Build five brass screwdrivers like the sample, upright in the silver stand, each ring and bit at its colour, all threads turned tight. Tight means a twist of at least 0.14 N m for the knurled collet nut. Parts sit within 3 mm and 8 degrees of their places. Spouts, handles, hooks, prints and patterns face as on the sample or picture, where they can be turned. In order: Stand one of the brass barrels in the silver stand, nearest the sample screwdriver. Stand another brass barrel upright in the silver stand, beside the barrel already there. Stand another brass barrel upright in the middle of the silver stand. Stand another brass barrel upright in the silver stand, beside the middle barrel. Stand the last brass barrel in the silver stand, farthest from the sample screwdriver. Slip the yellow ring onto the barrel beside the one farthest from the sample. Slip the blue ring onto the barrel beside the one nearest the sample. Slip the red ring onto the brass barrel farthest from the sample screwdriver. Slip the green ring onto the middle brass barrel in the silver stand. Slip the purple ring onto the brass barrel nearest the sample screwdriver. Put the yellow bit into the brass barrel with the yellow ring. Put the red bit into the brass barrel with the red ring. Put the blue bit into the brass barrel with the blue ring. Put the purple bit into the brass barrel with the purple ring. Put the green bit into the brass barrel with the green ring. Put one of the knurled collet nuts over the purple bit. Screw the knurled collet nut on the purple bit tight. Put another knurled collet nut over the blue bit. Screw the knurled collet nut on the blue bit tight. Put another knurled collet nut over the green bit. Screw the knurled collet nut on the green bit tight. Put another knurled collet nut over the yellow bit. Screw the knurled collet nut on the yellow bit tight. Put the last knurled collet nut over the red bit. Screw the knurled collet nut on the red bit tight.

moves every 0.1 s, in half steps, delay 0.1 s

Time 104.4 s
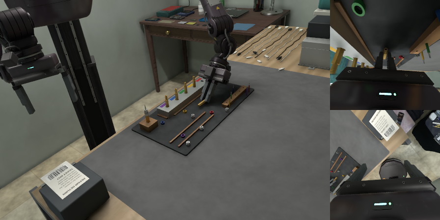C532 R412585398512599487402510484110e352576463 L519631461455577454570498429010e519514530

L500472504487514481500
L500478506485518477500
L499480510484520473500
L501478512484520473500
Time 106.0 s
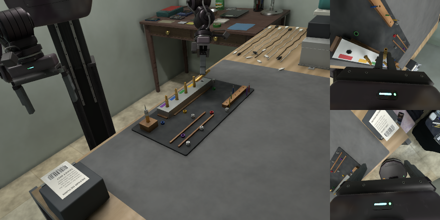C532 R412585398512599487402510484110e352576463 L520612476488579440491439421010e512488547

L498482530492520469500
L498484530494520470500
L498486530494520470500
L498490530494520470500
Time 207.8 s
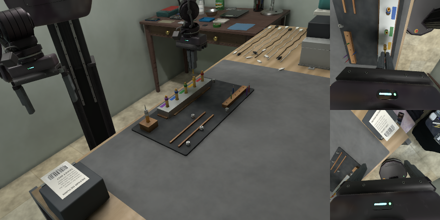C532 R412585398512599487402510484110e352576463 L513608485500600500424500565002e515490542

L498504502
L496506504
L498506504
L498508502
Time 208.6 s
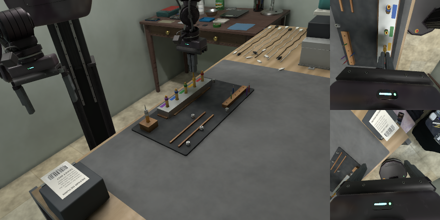C532 R412585398512599487402510484110e352576463 L513612486500600500424500565002e516492541

L496508502
L498508502
L500508502
L498508502
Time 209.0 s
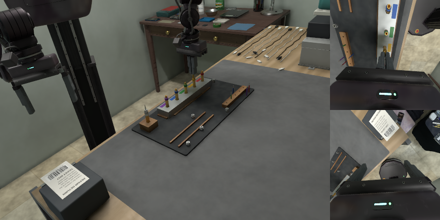C532 R412585398512599487402510484110e352576463 L512614486500600500424500565002e516493540

hold
L498500500
hold
hold
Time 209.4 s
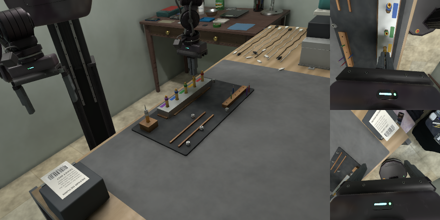C532 R412585398512599487402510484110e352576463 L513615486500600500424500565002e517494540

L498498502500500500511
hold
hold
hold
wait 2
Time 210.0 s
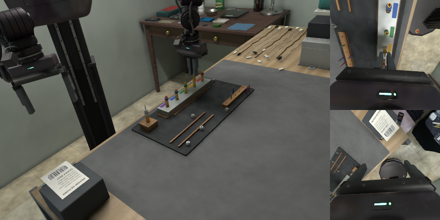C532 R412585398512599487402510484110e352576463 L513615486500600500424500565013e517494540

hold
L496490502
L498478502
L502462500
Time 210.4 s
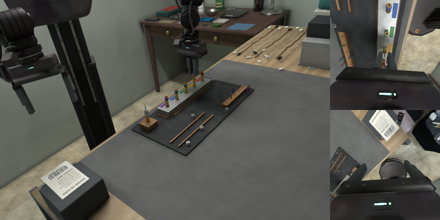C532 R412585398512599487402510484110e352576463 L512614486500600500424500565013e516493540

L510454499500498498503e491486515
L531468492500494500500
L555488487500492500500
L575510485500492500500
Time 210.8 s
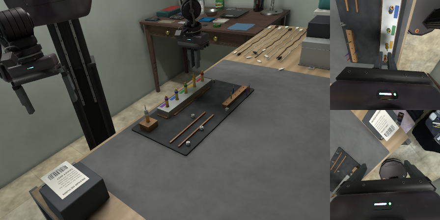C532 R412585398512598487402510484110e352576463 L516607485500600500423500564014e515490543

L589524482500492500500
L591530480500492500500
L589530480500494500500
L589532482500494498500
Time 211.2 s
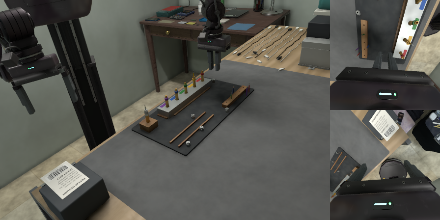C532 R412585398512599487402510484110e352576463 L535611480500600500419500559016e518498538

L589532482500494498500
L585534483500492498500
L577534483500492498500
L555526487500494498500
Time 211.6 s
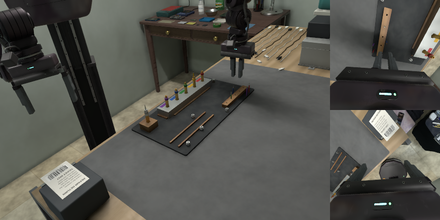C532 R412585398512599487402510484110e352576463 L555619476500600500416499555016e520511529

L532514494498494498500
L514504501
hold
hold
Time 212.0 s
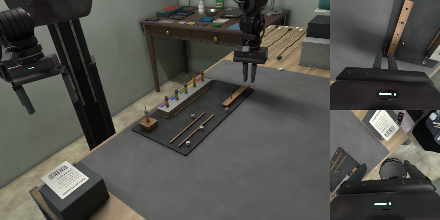C532 R412585398512599487402510484110e352576463 L564623474500600500414500551016e520518523

hold
hold
L498502500
L498506500
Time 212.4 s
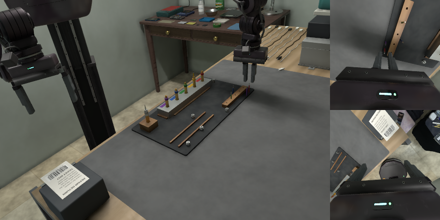C532 R412585398512599487402510484110e352576463 L564623474500600500414500551016e520518523

L498512502
L498516502
L498518502
L498516502
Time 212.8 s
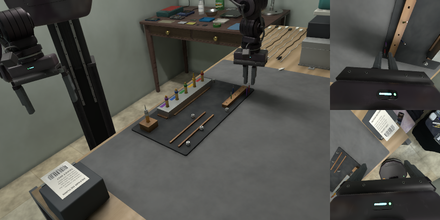C532 R412585398512599487402510484110e352576463 L564626474500600500414500551016e520520521

L498512502
L496506502
L496502502
hold
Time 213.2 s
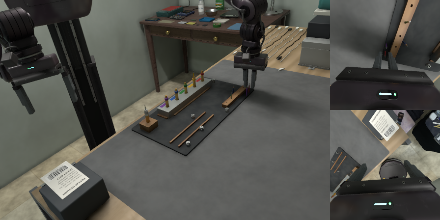C532 R412585398512599487402510484110e352576463 L564630474500600500414500551016e519522520

hold
L498498502500500500484
hold
hold
hold
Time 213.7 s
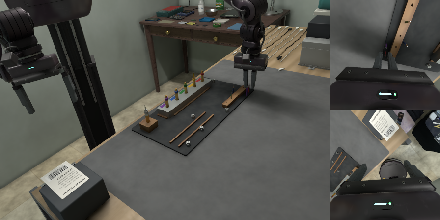C532 R412585398512599487402510484110e352576463 L565630474500600500414500551008e519522520

hold
hold
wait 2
L494488504
L490478505
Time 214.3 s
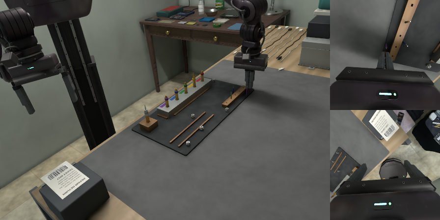C532 R412585398512599487402510484110e352576463 L564630474500600500414500551002e519522520

L477466513500498500500
L461458522500496500500
L440456530500496500500
L425458537500496500500
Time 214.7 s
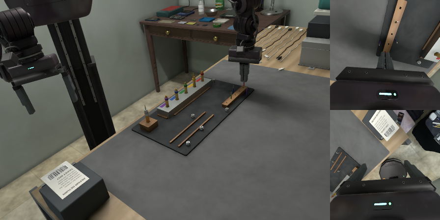C532 R412585398512599487402510484110e352576463 L558622477500600500413500550002e520515526

L417460543500496500500
L415462543
L415466543500496502500
L417468541e480442535
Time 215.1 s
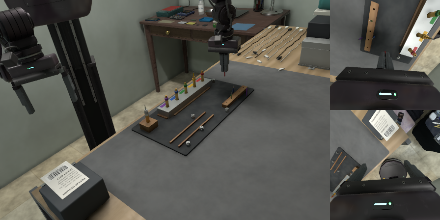C532 R412585398512599487402510484110e352576463 L541614486501600500412501547002e518498537

L421472539500496502500e480452529
L427476537500496500500e481460523
L446484529500496500500
L467492516
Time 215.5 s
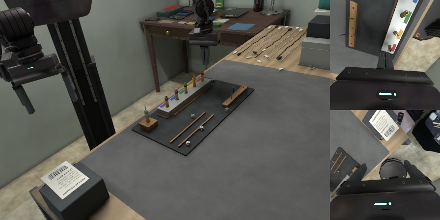C532 R412585398512599487402510484110e352575463 L525609495501600500410500544002e513485544

L483496509
hold
hold
hold
